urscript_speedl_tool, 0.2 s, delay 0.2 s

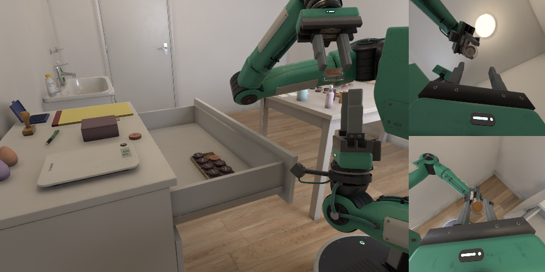R 245 61 499, -7 70 -71, -100 0 9, 32. L 263 117 452, 1 -95 31, -34 -29 -89, 60. Camera 461, -1 38 93, 100 3 0

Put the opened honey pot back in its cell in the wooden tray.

speedl(in_tool([-0.145, 0.138, -0.035, -0.40, -0.10, 0.54]), a=5) # right
rq_move(255) # right
speedl(in_tool([0.000, 0.000, 0.000, 0.00, 0.00, 0.00]), a=5) # left
rq_move(117) # left
